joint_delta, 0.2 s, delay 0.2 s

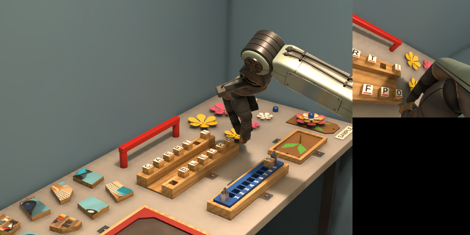R joints -20 9 99 -30 -84 32, 597 87 77, -7 -18 -98, 94 -33 -1, 4, tips 19 41 148, 21 73 150, 8 54 76, -13 52 67. Torso joints 716. Camera -258 982 670, 71 -57 -41, -63 -77 0

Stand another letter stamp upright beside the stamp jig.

R438537415397408662497t503509498i501491497m500500500r500500500
